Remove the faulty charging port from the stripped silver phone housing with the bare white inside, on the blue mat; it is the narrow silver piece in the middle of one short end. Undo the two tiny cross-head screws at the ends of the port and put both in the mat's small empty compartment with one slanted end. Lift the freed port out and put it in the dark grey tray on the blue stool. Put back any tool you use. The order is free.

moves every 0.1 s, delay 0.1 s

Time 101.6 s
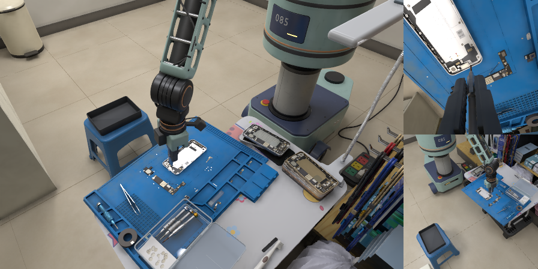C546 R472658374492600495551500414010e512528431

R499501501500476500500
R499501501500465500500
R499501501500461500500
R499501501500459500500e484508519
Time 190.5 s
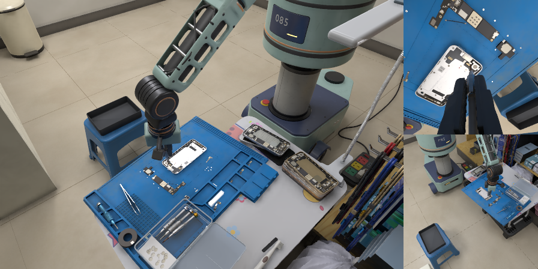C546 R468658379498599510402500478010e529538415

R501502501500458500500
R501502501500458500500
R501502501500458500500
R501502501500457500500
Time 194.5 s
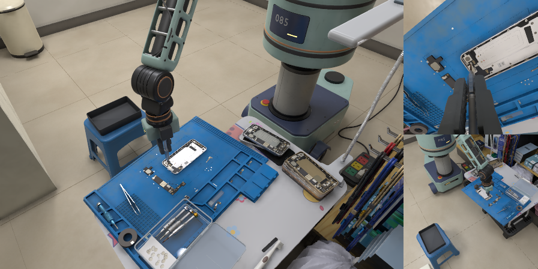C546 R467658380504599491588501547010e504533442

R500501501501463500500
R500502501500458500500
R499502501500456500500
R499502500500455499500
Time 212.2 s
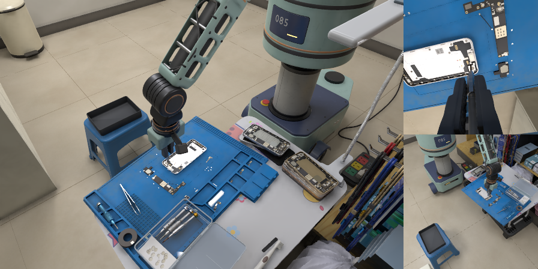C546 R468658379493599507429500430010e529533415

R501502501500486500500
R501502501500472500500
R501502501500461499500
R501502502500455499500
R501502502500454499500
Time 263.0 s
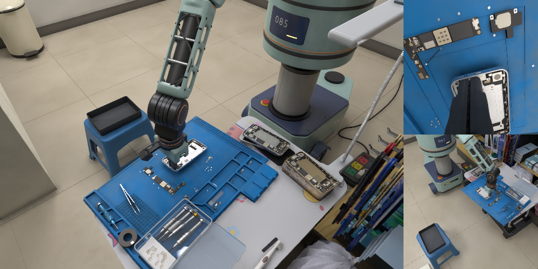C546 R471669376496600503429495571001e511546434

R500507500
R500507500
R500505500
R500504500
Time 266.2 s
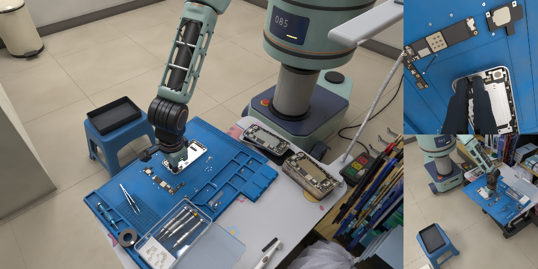C546 R472672376497600504438495578005e512550433

hold
hold
hold
hold
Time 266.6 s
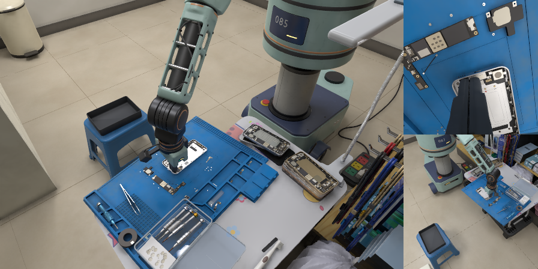C546 R472672376497600504438495578000e512550434

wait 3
R500500500
R500499500500500500510
hold
hold
R500500500
R500501500500500500508
hold
R501506500
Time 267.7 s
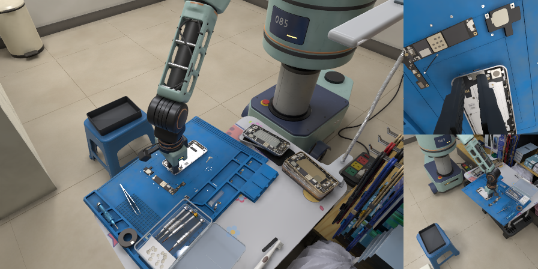C546 R471671376497600504438495578015e512550433

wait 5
R501501500
R501500500
R501498499
R500498499500499500500
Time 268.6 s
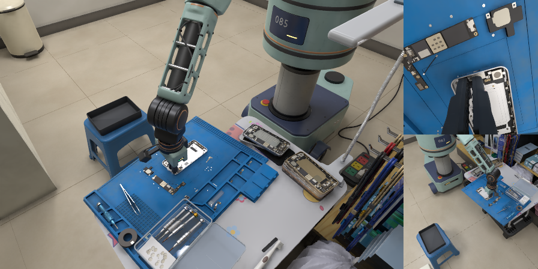C546 R471672376497600504438495578004e513550433

hold
R499499499500498500500
R500500499
R500502500
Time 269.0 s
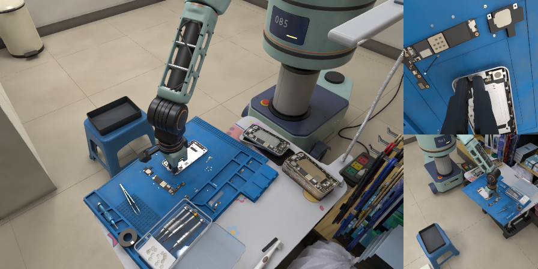C546 R471672375497600504437495577006e513550433

R500503500
R500503500
hold
hold
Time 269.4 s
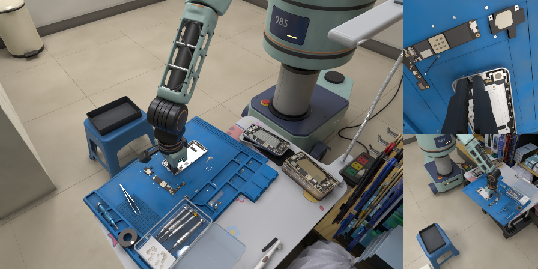C546 R471672375497600504436495577005e513551433

hold
R501504501500500500494
hold
hold
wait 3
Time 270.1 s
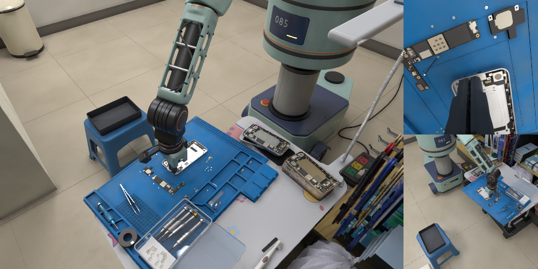C546 R471672375497600503436495577001e513551433

hold
R501502501
R501500501
R501499501
R501499501500499500500
R501499501500495500500
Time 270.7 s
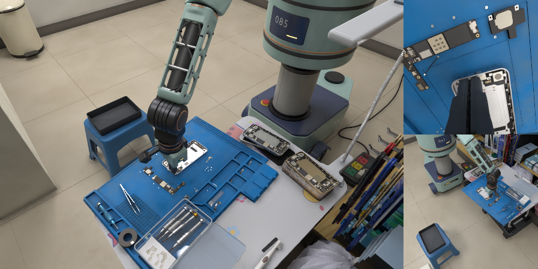C546 R471672375497600503436495577001e513551433

R500498501500491500500
R500498500500489500500
R499498500500488500500
R499499500500487500500
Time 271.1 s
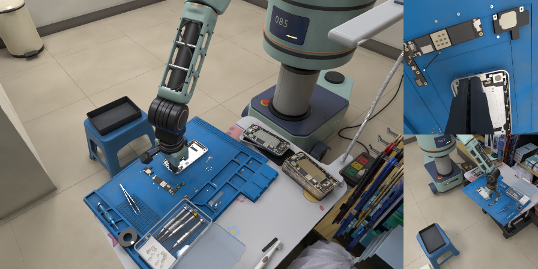C546 R472672375496600503429495570001e512550434

R499499501500487500500
R499499501500488500500
R499499501500489500500
hold
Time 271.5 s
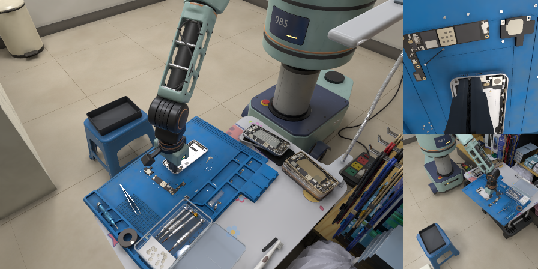C546 R471672376496600503420495560001e512550434

hold
R500499500500498500500
hold
hold
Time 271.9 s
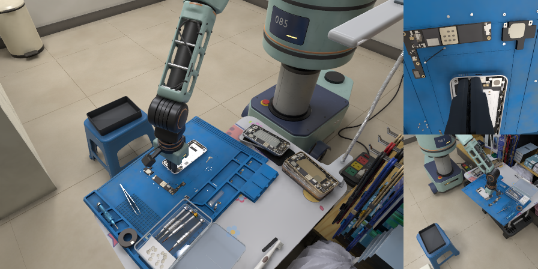C546 R471672376496600502418495557001e511550435

hold
R500500500
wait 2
R501500500500500500510
hold
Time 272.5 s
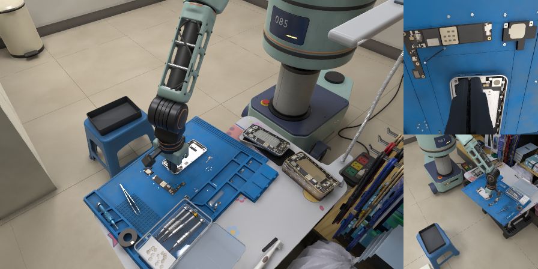C546 R471672376496600502418495557001e512550435

R500500500500501500500
R500499500500507500505
R501501501500513500500
R502501501500519500500
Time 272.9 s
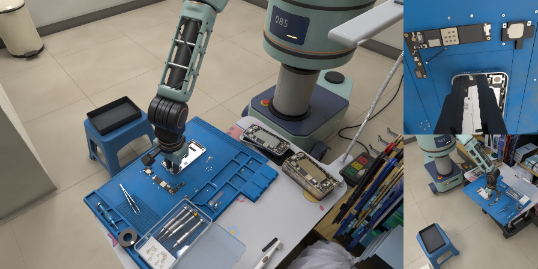C546 R471672375496600503422495563005e512549434

R502500500500521500500
R501499500500521500500
R501500499500518500500
R501501500500513500500
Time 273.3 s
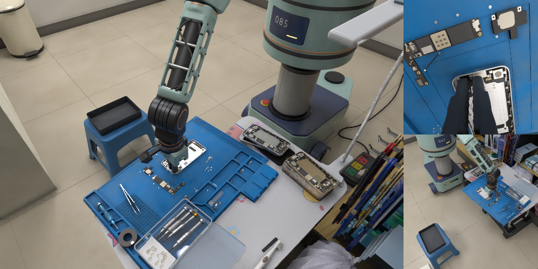C546 R472672375497600503436495577005e512550433

R501502500
R500503500
R500503500
hold
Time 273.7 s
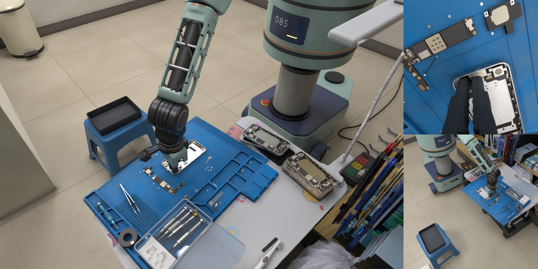C546 R472672375497600504441495581005e513550433

R500503501500500500495
hold
R501504501
hold
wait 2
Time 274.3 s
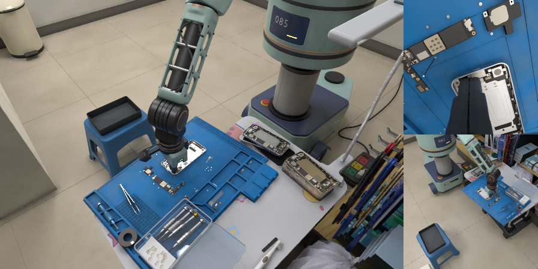C546 R472672376497600504441495581000e513550433

hold
R501501500
R500500500
R500499500500499499500
R500498500500497499500
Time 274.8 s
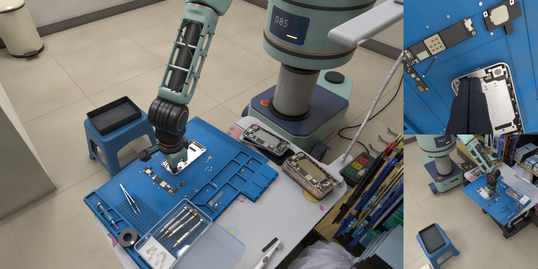C546 R472672375497600504441495581000e513550433

R500498500500493500500
R500498500500489500500
R500498500500486500500
R499499500500489500500
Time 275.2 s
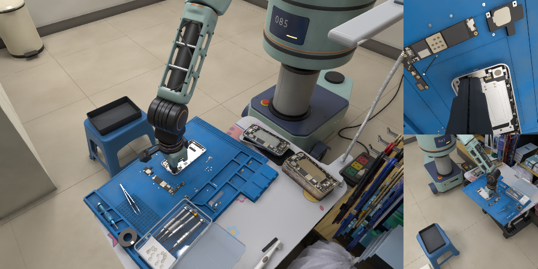C546 R472672376497600504435495576000e513550433

R499499500500493500500
hold
hold
hold
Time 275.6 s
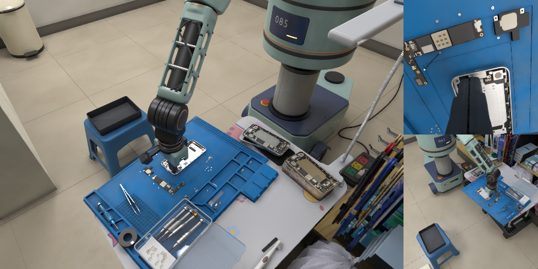C546 R471672375497600503430495571000e512550434

R500498500
R500498500501500501500
R498498501504499504500
R496498501508498508500
R496498500508498508500
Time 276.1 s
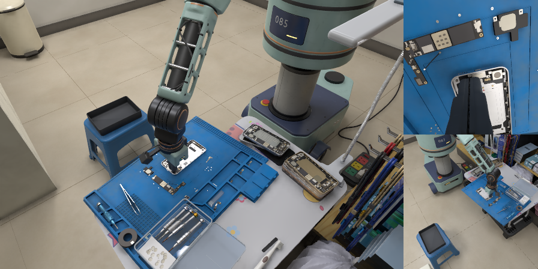C546 R471671376494600506429491570000e514550432

R496499500
hold
hold
hold
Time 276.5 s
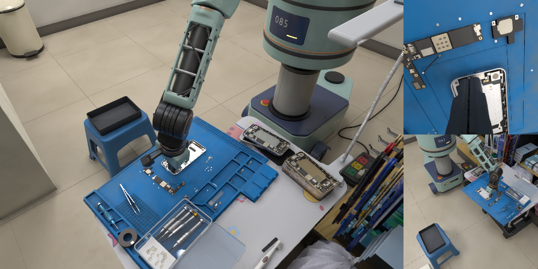C546 R470671376489599511429484569000e516551429

hold
R501501500
hold
R501502500
R501503500
hold
hold
R502503501
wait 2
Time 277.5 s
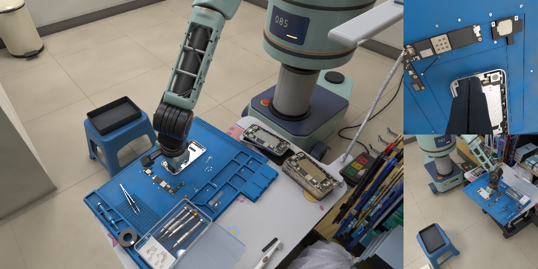C546 R470672376488599511429484569000e516551429

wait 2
R502501501
R502500501
R502499501
R500497500
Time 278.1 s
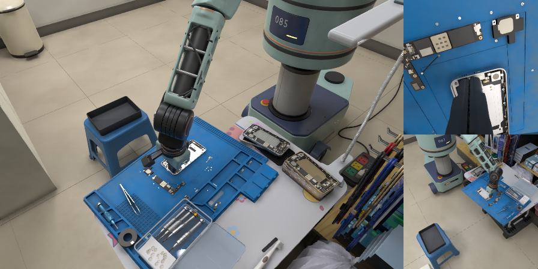C546 R470672376489599511429484569000e516551429

hold
R499497500
hold
hold
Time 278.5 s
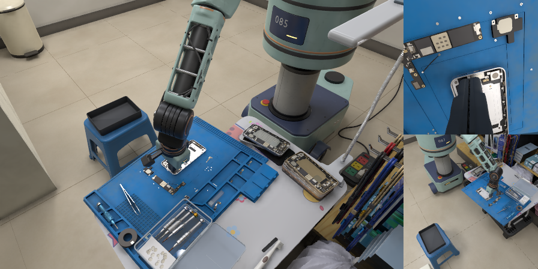C546 R470671376489599511429484569000e516550429

hold
R499499498496499503500
R497498496491499506500
R496497494487498509500
R495497494485498510500
